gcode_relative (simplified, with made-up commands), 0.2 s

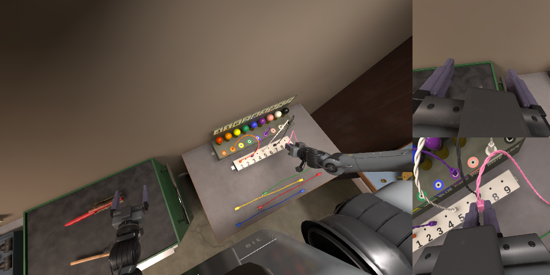R 250 -577 186, 52 -22 -82, -38 -93 0, 13. L 351 246 365, 91 -12 -40, -21 -96 -18, 94. Base. Head -25 68. Camera 211 -24 1003, 33 -16 -93, -42 -91 0

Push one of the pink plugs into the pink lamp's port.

T1 G91 G1 X33.2 Y-21.8 Z-7.6 A-2.2 B-5.1 C5.7 S0.0
